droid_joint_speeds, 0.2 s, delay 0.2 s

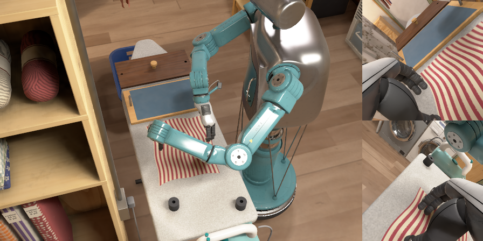R joints 70 -14 -75 80 69 -70 -15, 326 230 955, 0 -1 -100, -19 98 0, 51, tips 15 14 124, 21 80 125, 4 80 125. L joints 55 45 -34 83 88 -84 -51, 525 276 954, 0 0 -100, -29 96 0, 50, tips 15 -14 124, 21 -80 125, 4 -80 125. Torso joints 315. Base. Camera 439 1228 2224, 0 -64 -77, -100 1 -1

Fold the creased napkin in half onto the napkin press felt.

[-0.02, -0.01, 0.01, -0.04, 0.00, 0.01, -0.04, 0.47, 0.000, 0.000, 0.000, 0.000, 0.000, 0.000, 0.000, 0.000, 0.000, -0.01, -0.04, 0.02, -0.05, -0.03, -0.01, -0.03, 0.47, 0.000, 0.000, 0.000, 0.000, 0.000, 0.000, 0.000, 0.000, 0.000, 0.006, 0.002, 0.001, 0.00]
